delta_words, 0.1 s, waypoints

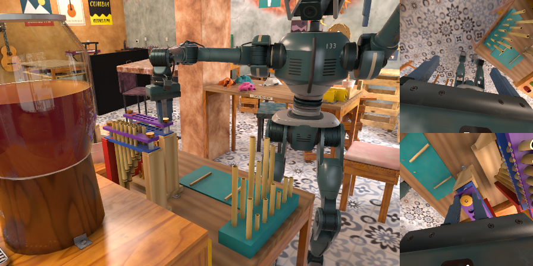R -130 306 1013, 0 100 1, -86 1 -51, 25. L 494 3 823, 0 100 0, -96 0 29, 110. Base. Camera 615, -1 34 94, 100 2 0

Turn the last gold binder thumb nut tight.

R right 0 cw 16 close 5 L right 0 B500499501
